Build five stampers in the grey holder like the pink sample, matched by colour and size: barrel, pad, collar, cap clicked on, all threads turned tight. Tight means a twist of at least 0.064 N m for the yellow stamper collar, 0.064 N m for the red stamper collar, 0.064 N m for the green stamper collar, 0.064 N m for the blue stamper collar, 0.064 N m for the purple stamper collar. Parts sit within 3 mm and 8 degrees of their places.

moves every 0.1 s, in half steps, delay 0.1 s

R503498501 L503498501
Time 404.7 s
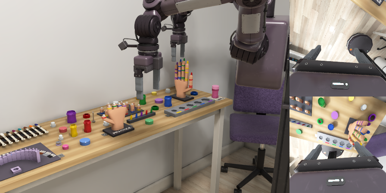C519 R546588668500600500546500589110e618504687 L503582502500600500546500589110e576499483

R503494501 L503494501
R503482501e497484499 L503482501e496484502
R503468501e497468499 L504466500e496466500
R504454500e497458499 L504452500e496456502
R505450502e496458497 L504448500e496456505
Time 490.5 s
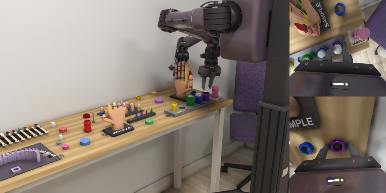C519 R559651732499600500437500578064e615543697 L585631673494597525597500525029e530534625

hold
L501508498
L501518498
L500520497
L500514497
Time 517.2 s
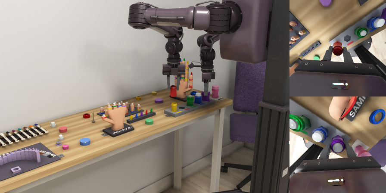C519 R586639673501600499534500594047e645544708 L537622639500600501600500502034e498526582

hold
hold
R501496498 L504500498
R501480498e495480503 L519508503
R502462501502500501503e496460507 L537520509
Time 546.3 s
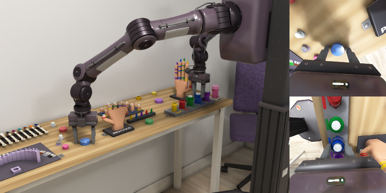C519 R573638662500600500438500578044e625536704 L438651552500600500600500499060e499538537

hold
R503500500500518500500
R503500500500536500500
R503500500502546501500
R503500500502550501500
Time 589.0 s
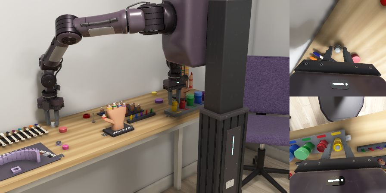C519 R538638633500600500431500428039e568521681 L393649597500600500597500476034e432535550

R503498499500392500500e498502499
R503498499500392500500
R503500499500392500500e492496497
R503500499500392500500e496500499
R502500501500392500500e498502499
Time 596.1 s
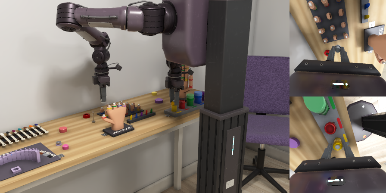C519 R538638633501600500560499420039e566519680 L460628621499600500521500402017e432524561

R503498499499446502500 L623496508500550500500e514502572
R503498499499478502500 L616500506500542500500e518504574
R501498498500516500500 L602502503500532500500e521510569
R501500498500548500500 L583504502499524497500e520510559
R501500498500580500500 L557510502499516497500
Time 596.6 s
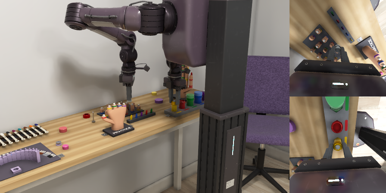C519 R538638633501600500560499420032e567520681 L486629622500600500489500401017e437525580

R500500500500604500493 L533510501500508500500
R501500498500614500504 L517506500
R501498498502616501500 L506502499
R501500498502616501500
R501500498500616500500e522528507
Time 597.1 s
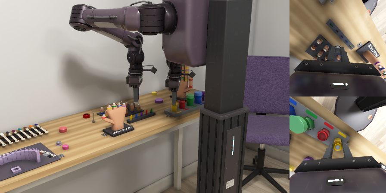C519 R538638633500600500459500409032e574530684 L490630623500600500486500401017e439527583

R501500498500618500500
R501498498500618500500
R501498498500616500500
R501500498500616500500e516524501
R501500498500616500500
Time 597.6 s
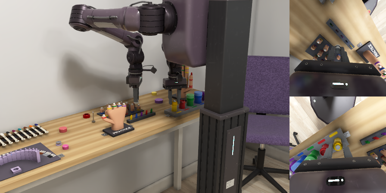C519 R538638633500600500400500497032e579537685 L490630623500600500486500401017e439527583

R501500498500616500500
R501500498500616500500
R501500498500616500500e514520500
R501498498500616500500e503500502
R500498500500616500500e500498500
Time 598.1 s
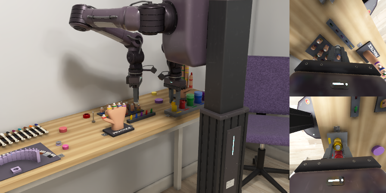C519 R538638633500600500453500588032e583543685 L490630623500600500486500401017e439527583

R500498500500616500500e494492498
R501500498502614501500e497496501
R501500498502602501500
R501498498500584500500
R501498498500548500500
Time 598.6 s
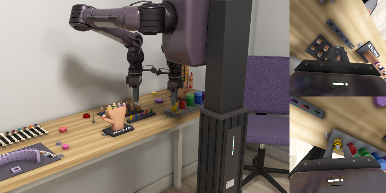C519 R538638633500600500551500586032e583545685 L490630623500600500486500401017e439527583

hold
hold
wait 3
L500500500
hold
hold
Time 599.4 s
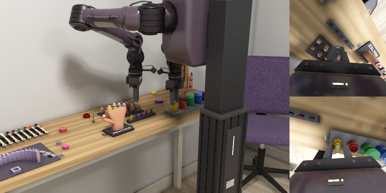C519 R538638633500600501553500585032e583545684 L490630623500600500486500401017e439527583

hold
R501500498500502500510
R501500498500500500507
R501498498499482502500
R501498498499456502500e498484503
R503498499500426500500
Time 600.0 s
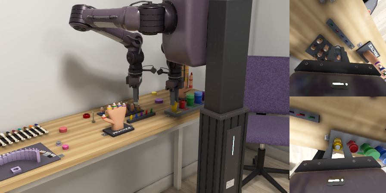C519 R538638633500600500544500590032e583544685 L490630623500600500486500401017e439527583

R502500501500404500500
R501500498500398500500e487478501
R501500498500396500500
R501498498502394501500e483470500
R501498498500394500500
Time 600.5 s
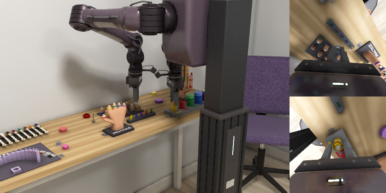C519 R538638633499600500447500585039e579537685 L490630623500600500486500401017e439527583

R503500499500394500500
R503500499500394500500e485476497
R501498498500396500500
R500498500500398500500e480470494 L501498498
R503500499500408500500
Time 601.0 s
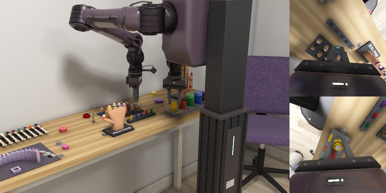C519 R538638633500600500401500510039e574530684 L490630623500600500486500401017e439527583

R501500498499424502487
R501498498499452502500
R503498499500480500500
R503500499500508500500
R501500498500534500500
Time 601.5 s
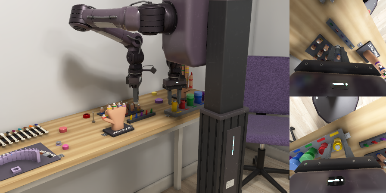C519 R538638633500600499406500466031e573528684 L490630623500600500486500401017e439527583

R501500498500560500500e509514501
R500500500502576501500
R501500498502572501500
R501500498500560500500
R500500500500536500500
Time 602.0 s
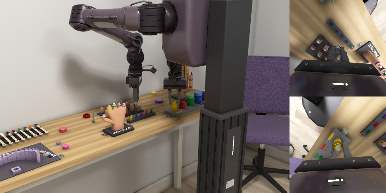C519 R538638633500600500403500526031e576532685 L490630623500600500486500401017e439527583

hold
hold
R501500498500516500500
R501500498500536500500e506508502
R501502498500546500500
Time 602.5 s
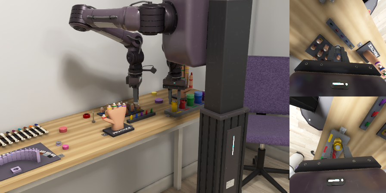C519 R538638633500600500410500543031e577534685 L490630623500600500486500401017e439527583

R501502498500550500500
R500502500500540500500
R500502500500526500500
R500502500500520500500e502500501
R501500498500496500500
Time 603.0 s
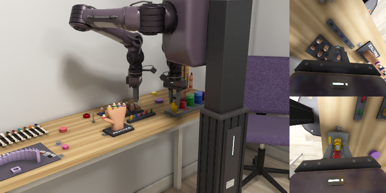C519 R538638633500600500428500569031e578536685 L490630623500600500486500401017e439527583

hold
hold
hold
hold
R501498498500528500500
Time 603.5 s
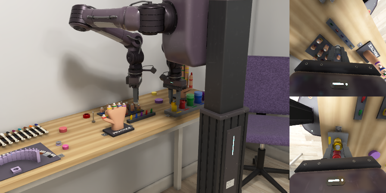C519 R538638633500600500426500568031e578535685 L490630623500600500486500401017e439527583

R501498498500558500500
R500500500500568500500
R500500500500564500510
R503500499500540500509
R503500499500514500500
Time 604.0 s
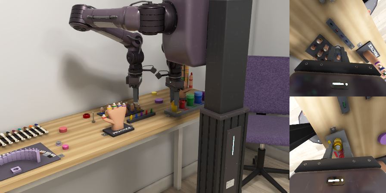C519 R538638633500600499466500594036e581540685 L490630623500600500486500401017e439527583

hold
R501496498
R501478498
R500458500502500501523
R497450512e504458508
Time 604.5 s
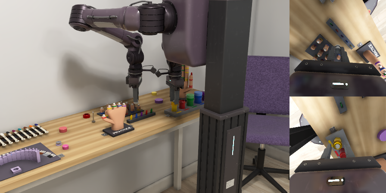C519 R538632633499600500467500594041e581537686 L490630623500600500486500401017e439527583

R490454529e506438509
R482476555e518448509
R472502578 L504498501
R466526593e530512506 L520496506
R466540600 L543494512
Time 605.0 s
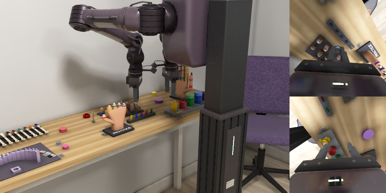C519 R530632653500600500467500594064e586529688 L493630624500600500486500401017e439527585

R469544600500502500500 L570490521
R468542594 L592488528
R473534580 L606486533
R479528563 L612484534e579510587
R484520545e483504496 L613484533e589486586
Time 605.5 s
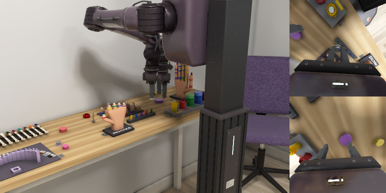C519 R523641674500600499468501595064e585534687 L516627632500600500486500401017e455530606

R488510528 L611484531e597478577
R494502513 L609488532e594494561
L603496530e587512546
L583510524e574518533
L561524517
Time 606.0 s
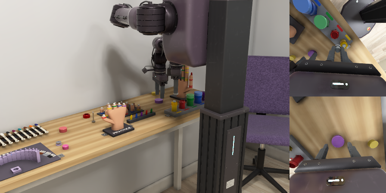C519 R522643678500600500468500595064e584534687 L546627641499600499486499401017e480529622

L535528509
L513524502
L501514498
hold
hold
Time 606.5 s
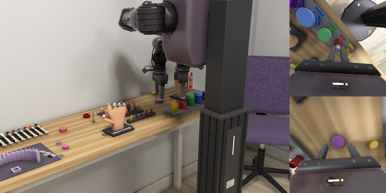C519 R522643678500600500468500595064e584534687 L549631642500600500486500401017e485533623

hold
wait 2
R498498496
L498498496
hold
R499498497
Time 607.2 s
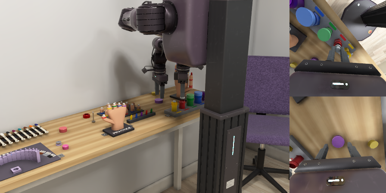C519 R522643678500600500468500595064e584534687 L549631642500600500486500401017e485533623

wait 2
R497512498 L499510497
R496524499 L498522496
R497528498 L497520498
R497526498 L498514499
R498520499 L501510498
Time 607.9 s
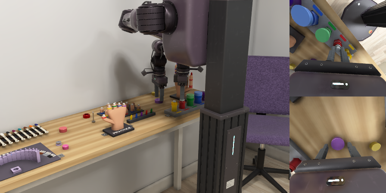C519 R521649678500600500468500595064e581537686 L549635642500600500486500401017e486535623

R501512498 L501510496
hold
L499500497
hold
hold
R499498497502500501472 L498500499501500498510
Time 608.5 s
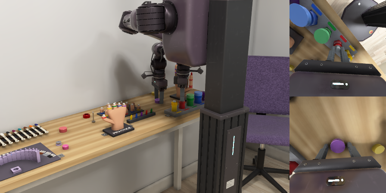C519 R521651678500600500468500595064e581538685 L549637642500600500486500401017e486536623

hold
L499500497500500500500
hold
hold
hold
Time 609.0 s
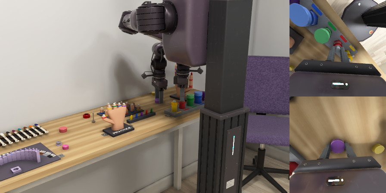C519 R521651678499600500468499595047e581538686 L549637642500600500486500401017e486536623

hold
hold
L498488499
L495470497500496500500
L477462492500492500525
